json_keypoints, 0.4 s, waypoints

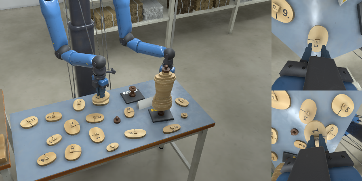R 420 -47 130, 0 -1 -100, -93 -37 0, 17. L 388 414 65, 0 0 -100, -69 -73 0, 34. Base. Camera 1663 -407 1166, -71 34 -62, 41 91 3
{"right": {"points": [420.2, -45.9, 249.6, 437.7, -40.1, 129.6, 403.3, -53.6, 129.6]}, "left": {"points": [388.1, 413.5, 184.6, 369.5, 394.0, 64.6, 406.5, 433.1, 64.6]}, "base": [0.0, 0.0, 0.000]}

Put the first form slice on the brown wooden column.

{"right": {"points": [387.7, 105.0, 251.7, 397.9, 106.2, 131.7, 377.6, 104.3, 131.7]}, "left": {"points": [388.0, 413.4, 184.6, 369.5, 393.8, 64.6, 406.4, 433.0, 64.5]}, "base": [-0.1, 0.0, 0.000]}
